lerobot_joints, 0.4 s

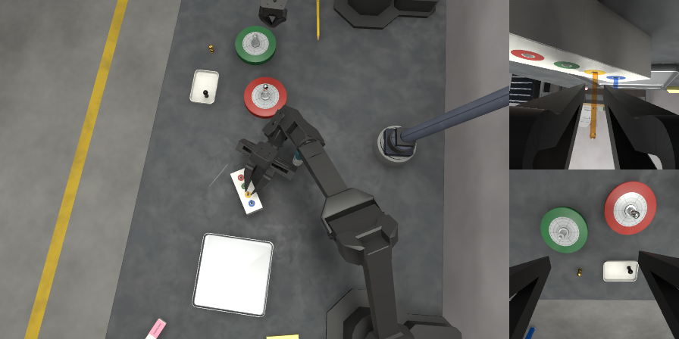R joints 46 6 74 -4 99 47, 342 -200 271, 7 -3 -100, 3 100 -3, 66. L joints 64 46 69 -45 105 133, 367 150 61, 39 77 -51, -90 44 -2, 14. Camera 332 295 884, 3 -23 -97, -100 -8 -2
{"right_j1.pos": 45.9, "right_j2.pos": 6.0, "right_j3.pos": 73.6, "right_j4.pos": -4.0, "right_j5.pos": 99.1, "right_j6.pos": 46.7, "right_grip.pos": 100, "left_j1.pos": 64.4, "left_j2.pos": 46.1, "left_j3.pos": 69.3, "left_j4.pos": -44.9, "left_j5.pos": 104.9, "left_j6.pos": 133.4, "left_grip.pos": 21}

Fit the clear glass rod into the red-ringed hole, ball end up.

{"right_j1.pos": 45.9, "right_j2.pos": 6.0, "right_j3.pos": 73.6, "right_j4.pos": -4.0, "right_j5.pos": 99.1, "right_j6.pos": 46.7, "right_grip.pos": 100, "left_j1.pos": 64.9, "left_j2.pos": 46.2, "left_j3.pos": 67.4, "left_j4.pos": -44.9, "left_j5.pos": 106.9, "left_j6.pos": 132.1, "left_grip.pos": 20}
